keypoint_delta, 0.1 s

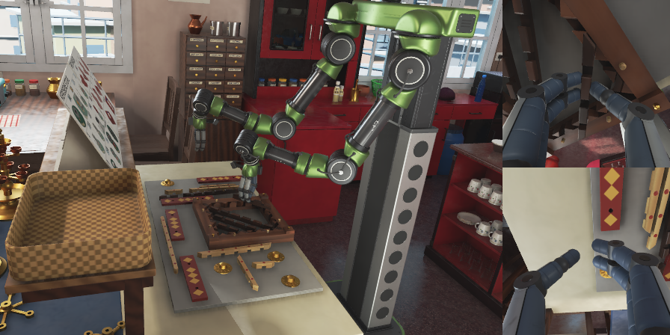R -183 652 1814, 0 100 0, 31 0 -95, 15, tips 0 -17 145, 12 15 146, -12 15 146. L 42 730 1502, -5 99 -11, 47 12 87, 6, tips 0 11 145, 12 -12 146, -12 -12 147. Base. Camera 808, 3 37 93, 100 -8 0

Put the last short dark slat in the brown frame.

R500500500499500504501500496t500500500i500499500m500500500 L500508499498499495504500505t500484493i500515493m500517492 B500500500
